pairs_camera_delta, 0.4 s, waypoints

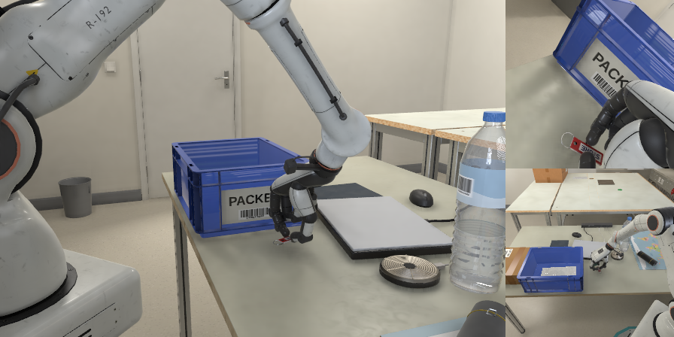R 85 156 949, 1 97 25, -51 -21 83, 1, tips 24 48 155, 26 81 157, 9 61 96, -14 57 86, -30 57 77. Camera 405, -1 -97 -24

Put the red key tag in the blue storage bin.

position x=+0 y=-27 z=-6 rotation rx=-0.1 ry=-0.1 rz=+0.1 grip=-1 thumb thumb_x=+1 thumb_y=+10 thumb_z=-4 index index_x=+1 index_y=-9 index_z=-5 middle middle_x=+0 middle_y=+1 middle_z=-6 ring ring_x=-1 ring_y=+1 ring_z=-5 little little_x=+0 little_y=+2 little_z=-4
